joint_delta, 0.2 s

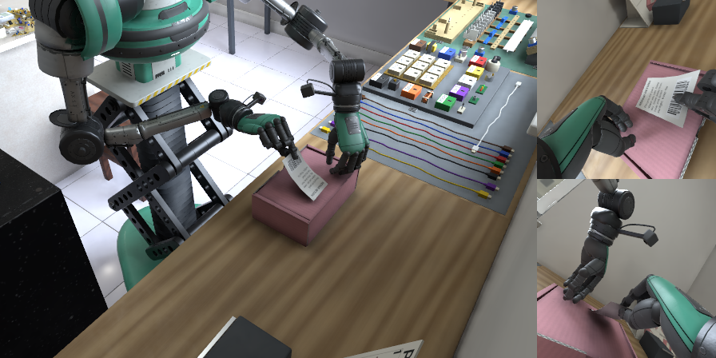R joints -2 12 -52 115 -81 -62 74, 433 -14 904, 78 -14 -61, 61 -4 79, 0, tips 17 42 124, 20 51 126, 6 45 63, -10 43 56, -22 42 51. L joints 49 32 -52 95 52 -76 19, 499 72 853, -27 1 -96, -84 49 24, 12, tips 15 -32 124, 21 -59 125, 4 -59 124, -13 -61 121, -28 -63 109. Torso joints 278. Base. Camera 846 -684 1535, -43 61 -67, 81 59 2

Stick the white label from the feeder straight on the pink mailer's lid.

R509502504514506510486500t501513495i499484493m500500500r500499500l501500500 L498498498493500502499505t500499500i501496501m500494503r500497502l500499500 B500500500
